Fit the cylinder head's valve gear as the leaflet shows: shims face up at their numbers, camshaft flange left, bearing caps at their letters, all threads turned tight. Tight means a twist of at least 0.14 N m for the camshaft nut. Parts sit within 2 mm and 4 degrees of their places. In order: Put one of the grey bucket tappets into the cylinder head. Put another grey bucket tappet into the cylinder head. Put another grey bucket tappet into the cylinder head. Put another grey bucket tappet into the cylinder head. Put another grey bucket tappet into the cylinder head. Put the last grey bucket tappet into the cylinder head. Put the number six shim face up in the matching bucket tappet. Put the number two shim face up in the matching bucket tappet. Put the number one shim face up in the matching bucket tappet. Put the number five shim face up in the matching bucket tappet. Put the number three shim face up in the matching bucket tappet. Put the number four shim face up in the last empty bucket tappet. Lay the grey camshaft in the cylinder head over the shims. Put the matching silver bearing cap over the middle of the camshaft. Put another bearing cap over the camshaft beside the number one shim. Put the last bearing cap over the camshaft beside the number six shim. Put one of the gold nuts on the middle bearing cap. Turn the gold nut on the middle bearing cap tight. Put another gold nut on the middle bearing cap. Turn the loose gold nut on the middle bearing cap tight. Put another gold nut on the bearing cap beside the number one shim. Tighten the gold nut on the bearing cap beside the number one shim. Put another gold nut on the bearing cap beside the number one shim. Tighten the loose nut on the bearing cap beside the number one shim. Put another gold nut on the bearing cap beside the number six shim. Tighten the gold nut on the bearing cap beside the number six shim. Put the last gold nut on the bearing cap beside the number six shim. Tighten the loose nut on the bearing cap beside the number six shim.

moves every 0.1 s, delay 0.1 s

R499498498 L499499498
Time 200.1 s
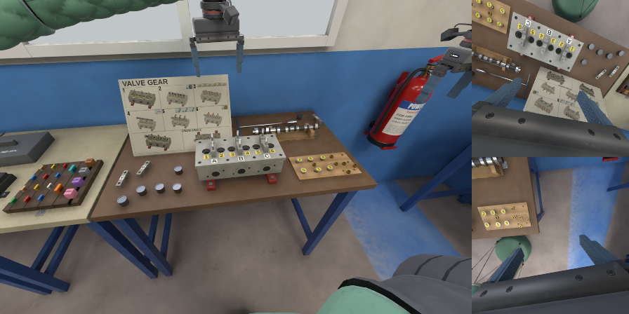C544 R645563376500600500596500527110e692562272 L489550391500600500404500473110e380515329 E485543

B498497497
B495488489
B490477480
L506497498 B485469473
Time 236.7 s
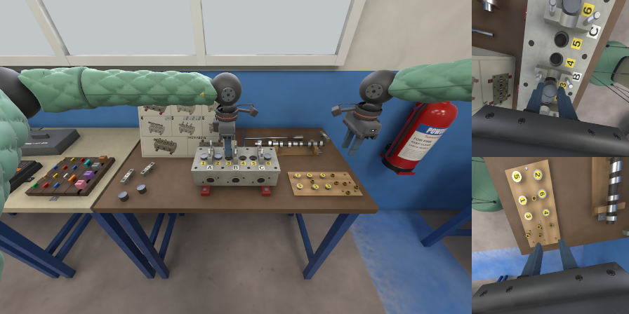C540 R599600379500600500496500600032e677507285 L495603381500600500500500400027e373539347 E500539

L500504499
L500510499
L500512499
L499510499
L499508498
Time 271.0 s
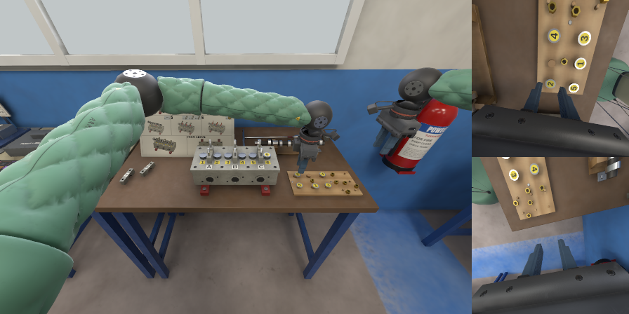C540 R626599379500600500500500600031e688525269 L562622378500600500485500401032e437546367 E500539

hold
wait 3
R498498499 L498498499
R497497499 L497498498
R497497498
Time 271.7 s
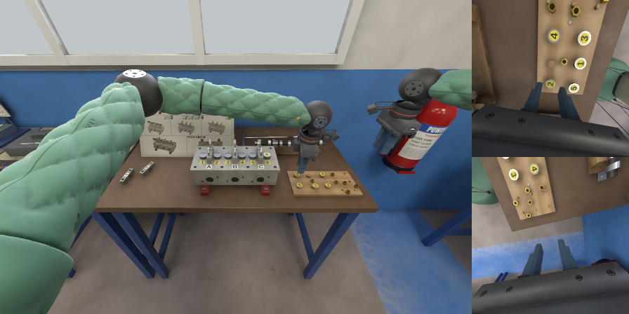C540 R626600379500600500500500600031e688525269 L562622378500600500485500401032e437546367 E500539

L498499499
hold
hold
L499506499
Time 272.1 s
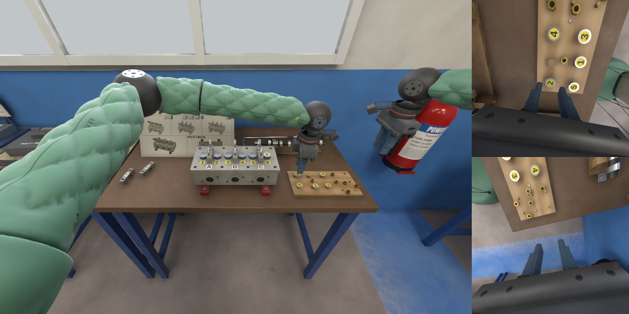C540 R626599378500600500500500600031e688525269 L561622378500600500485500401032e436546367 E500539

L499513499
L499516499
L499514499
L499509499
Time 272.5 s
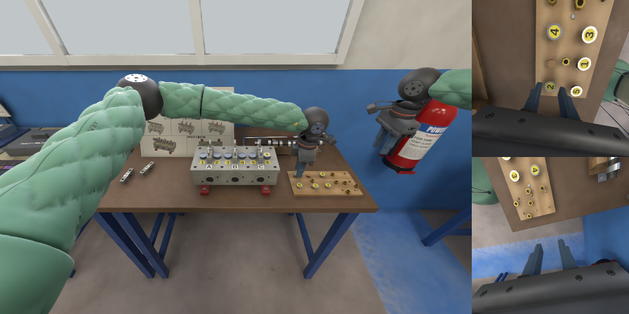C540 R626599378500600500500500600031e688525269 L561627378500600500485500401032e437548367 E500539

hold
R499498499
L499498499500501500468
L499499499
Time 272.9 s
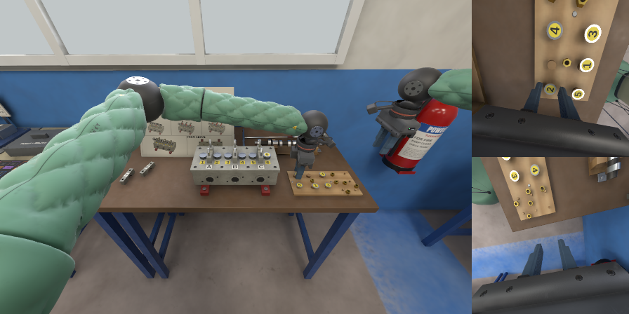C540 R626599379500600500500500600031e688525269 L561629378500600500485500401032e437550367 E500539

hold
hold
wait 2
L497490499
L492479499500499500500
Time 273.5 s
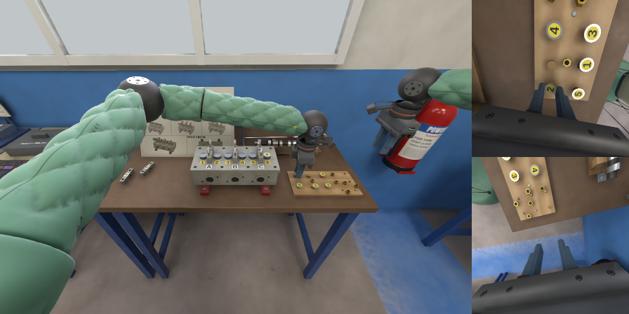C540 R626599379500600500500500600031e688525270 L561629378500600500484500401022e437550367 E500539

L481467500
L470462500500498500500
L463459501500498500500
L462458501499498500500
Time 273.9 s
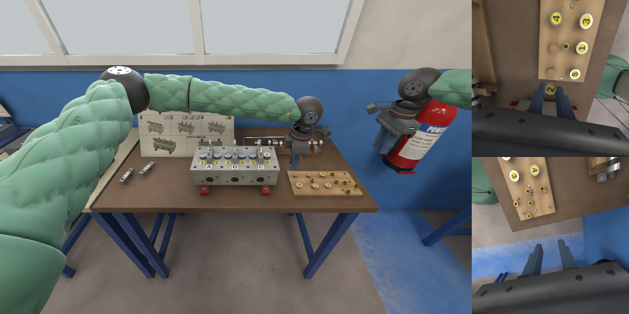C540 R626599379500600500500500600031e688525269 L552616378500600501486501401022e429544366 E500539

L463457501499498500500
L463460501500497500500
L461462501500497500500e467482491
L456467501e463484489
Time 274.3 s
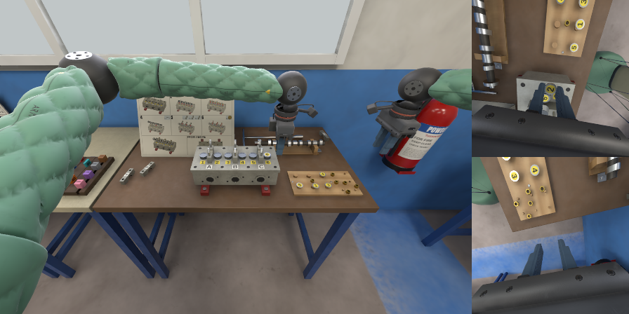C540 R626599379500600500500500600031e688525269 L537600379501600501490501401022e413535362 E500539

L452474501500498500500
L448484501500497500500
L446492502500496501500
L445499502499496501500
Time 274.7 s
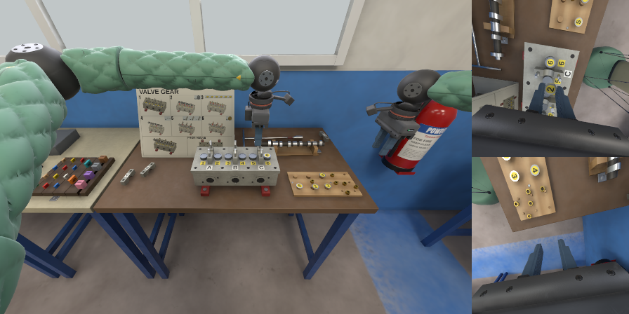C540 R626600379500600500500500600031e688525270 L517591379501600501493501400022e395530356 E500539

L446505502499497500500
L447509502500497500500e459509481
L450516501500497500500
L457521501500497501500
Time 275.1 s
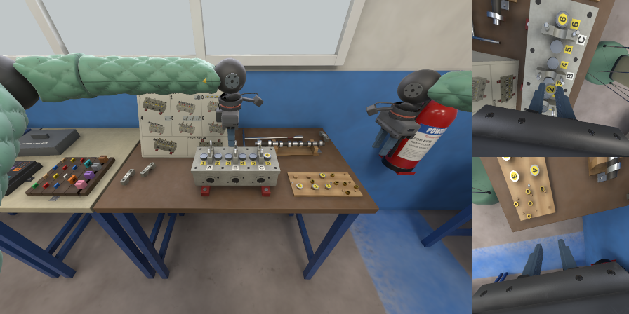C540 R626600379500600500500500600031e689525270 L496595380500600500498500400022e376533348 E500539

L470524500
L485520500
L495512499500500500500
L499504499
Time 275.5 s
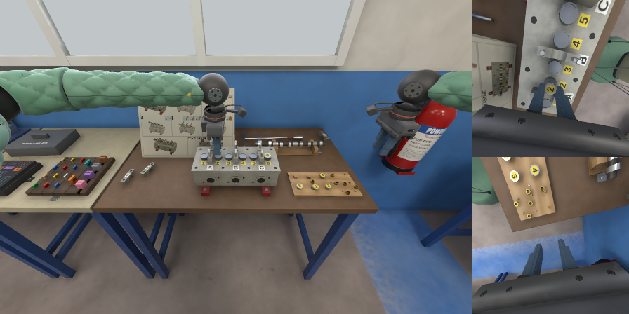C540 R627600379500600500500500600031e689525270 L486604381500600500500500400022e366538343 E500539

hold
L499499499
hold
hold
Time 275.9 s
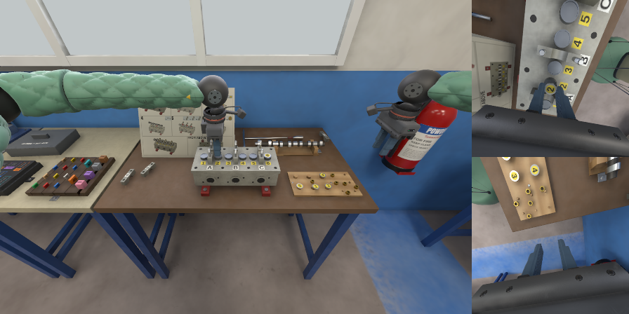C540 R626600379500600500500500600031e689525270 L485604381500600500500500400022e365539342 E500539

hold
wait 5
L499503499
L499506499
L499507499
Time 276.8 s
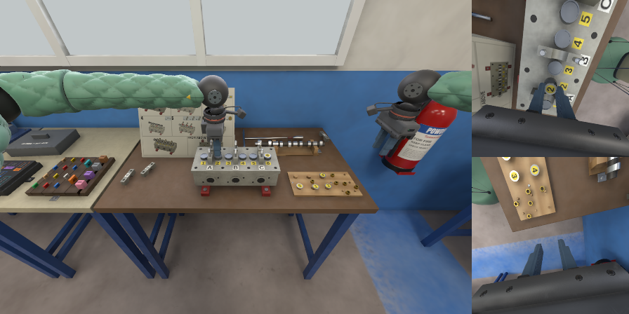C540 R626600379500600500500500600031e689525270 L485605381500600500500500400022e365540343 E500539

L499505499
hold
L499500499500500500510
hold
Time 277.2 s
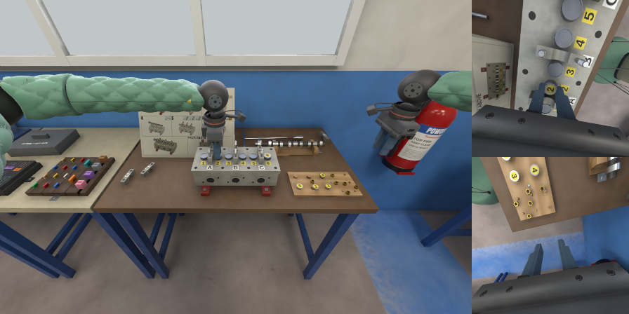C540 R627600379500600500500500600031e689525270 L485608381500600500500500400022e365541343 E500539

hold
hold
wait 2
R509496499 L502488498
R519494499 L507477497501502500500e509487504
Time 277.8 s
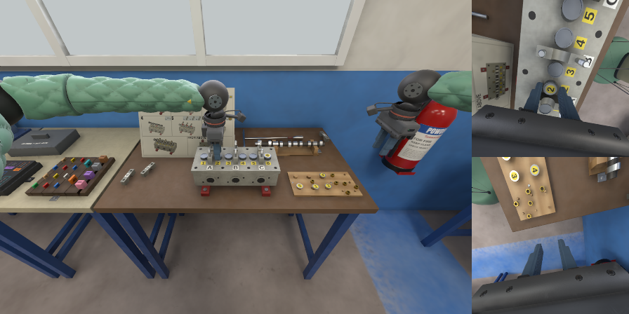C540 R627600379500600500500500600031e689525270 L485608381500600500500500400032e365541343 E500539

R530491498 L521466494501505500500
R534491498 L535463491500508500500
R527498499 L546471489500511500500
R515507500 L552482489500513500500
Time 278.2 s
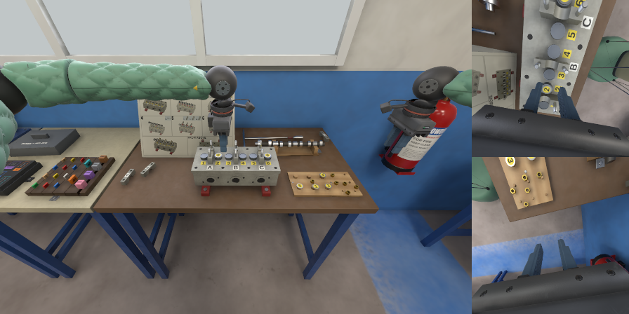C540 R638598379500600500500500600031e692530264 L494596379500600500494500400032e372534346 E500539

R504506500 L555493488500513499500e553498525
R499502499 L555500488500513499500e554499523
R498498498 L555506487500513500500
L555512487500514500500
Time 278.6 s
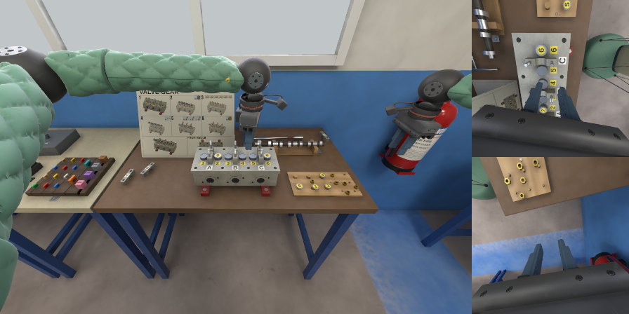C540 R641601379500600500500500600031e691531263 L516592375500600500475500403032e391531355 E500539

L553518487500513499500
L550523488500512499500
L550526489500512500500e555518514
L550526489501512500500e555516511
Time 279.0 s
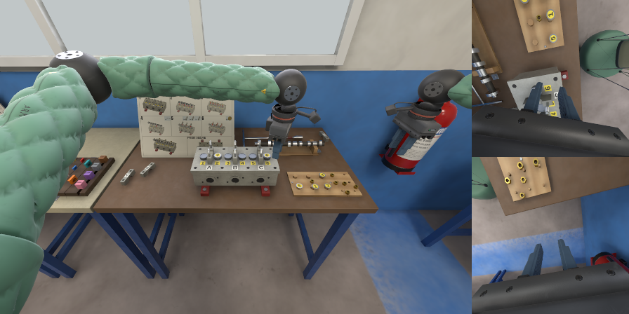C540 R641600379500600500500500600031e691531263 L538600370500600500458500409032e412535362 E500539

L549526489501512499500e553517508
L548526488500512499500e553520506
L547524489500511499500e554521504
L545524489500511499500e552522502
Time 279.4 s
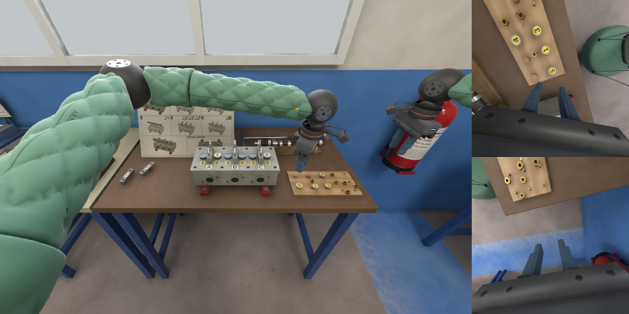C540 R641600379500600500500500600031e691531263 L559611366499600500442499418032e434541366 E500539

L531522492501508499500e536521501
L516519496501504499500
L504512498
L500504499
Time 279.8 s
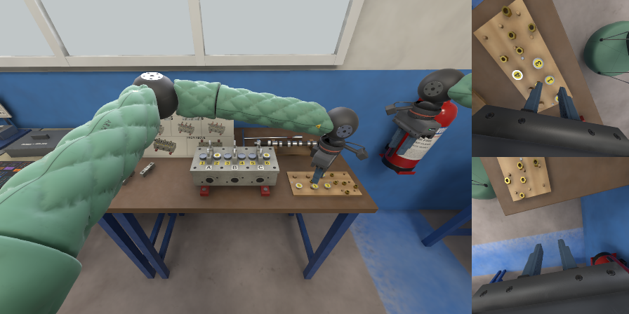C540 R640600379500600500500500600031e690531263 L573621363500600500433500425032e447548367 E500539

L499499499500500500500
hold
hold
hold
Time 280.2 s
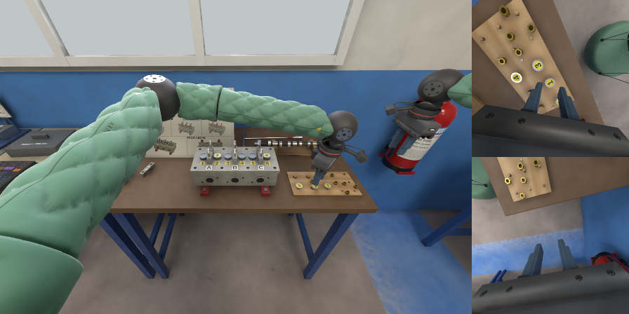C540 R640600379500600500500500600031e691531263 L574623363500600500433500426032e448549367 E500539

L499506499
L499513499
L499517499
L499514499
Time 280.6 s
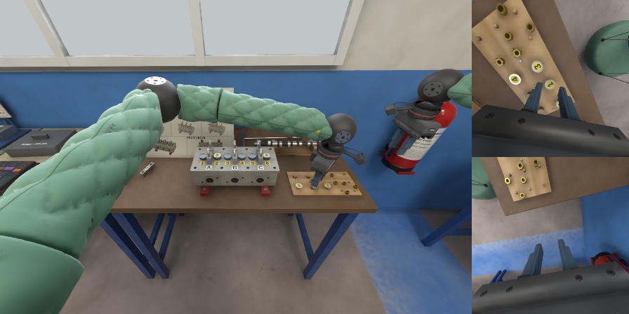C540 R640600379500600500500500600031e691531263 L574626363500600500433500426032e449550367 E500539

L499508499
L499502499
hold
L499499499500500500468
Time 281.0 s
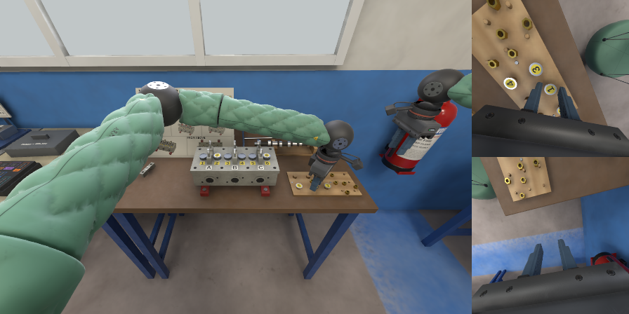C540 R640600379500600500500500600031e691531263 L574630363500600500433500426032e449553367 E500539

hold
hold
hold
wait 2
L496489500
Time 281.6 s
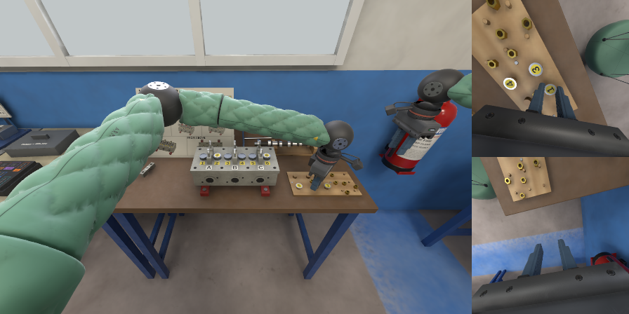C540 R640600379500600500500500600031e691531263 L574630363500600500433500426022e449553367 E500539

L490479501500498500500
L477470503500495500500
L464467505500493500500
L456465507500491499500
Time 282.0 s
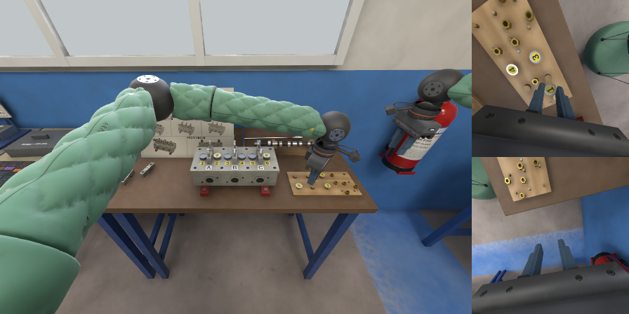C540 R640600379500600500500500600031e691531263 L567622364500600500437500423022e444549367 E500539

L454466507500491500500
L454464507500491500500
L456465507500491501500e460480493
L454464508500490501500
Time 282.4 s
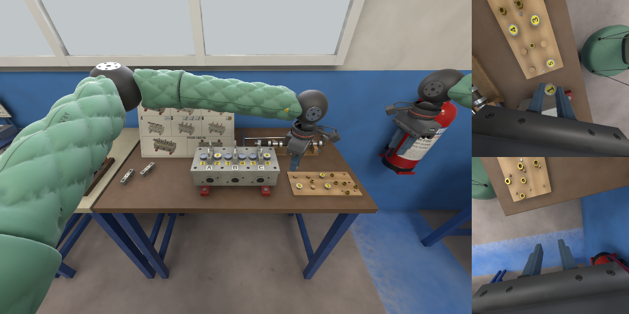C540 R641600379500600500500500600031e691531263 L549608367501600501447501415022e425541365 E500539

L453466507499490500500
L451471507499490500500
L449476508500490500500
L446483509500489501500
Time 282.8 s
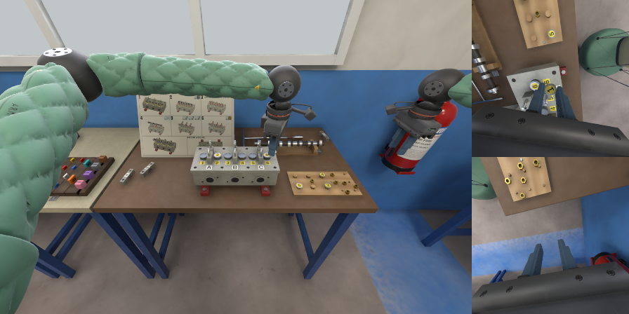C540 R641600379500600500500500600031e691531263 L529595371501600500460500408022e405533360 E500539

L445489509500489501500e456498484
L443494509500488500500e454500481
L443497509500488500500e453502479
L444499509500489500500e457506479
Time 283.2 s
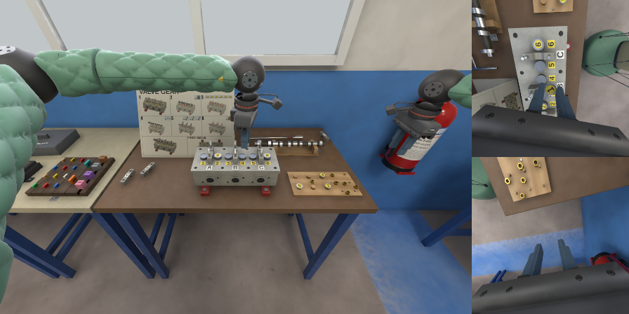C540 R641600379500600500500500600031e692531263 L507591375501600500476501403022e385531352 E500539

L444499509500489501500e459506478
L444500509500489501500e461507477
L445503509500489500500e463508476
L456514507500491500500
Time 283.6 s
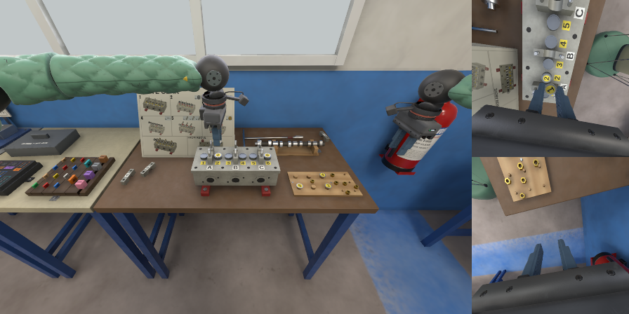C540 R641600379500600500500500600031e692531263 L484592379500600500492500400022e365533341 E500539

L467526504500493500500
L483529502
L493524501
L499514499
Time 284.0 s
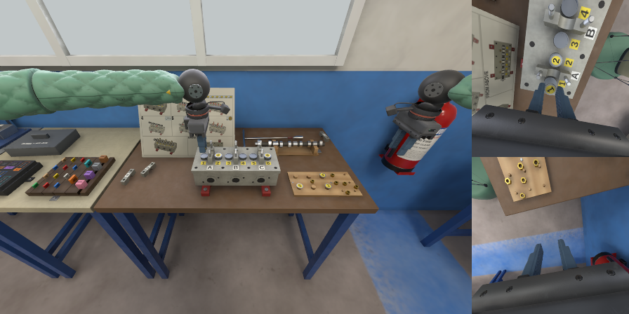C540 R642600379500600500500500600031e692531263 L473602381500600500500500400022e355538335 E500539

hold
hold
hold
L499499499
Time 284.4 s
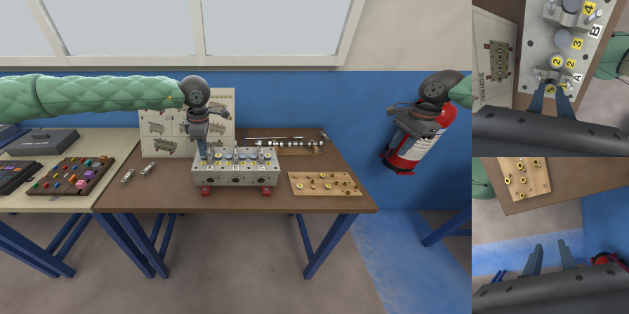C540 R642600379500600500500500600031e692531263 L473604381500600500500500400022e355540335 E500539

hold
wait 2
L499503499
L499506499
L499507499
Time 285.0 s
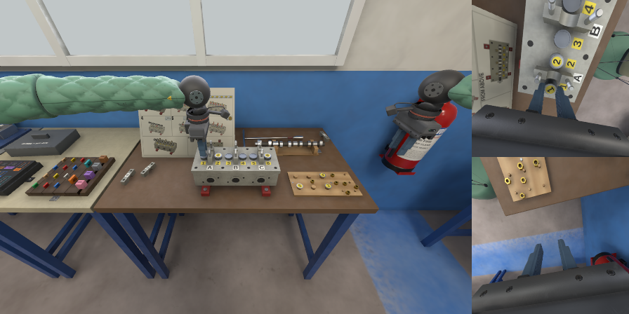C540 R642600379500600500500500600031e692531263 L473605381500600500500500400022e355541335 E500539

L499505499
L499503499
L499500499500499500510
L499499499500499500509
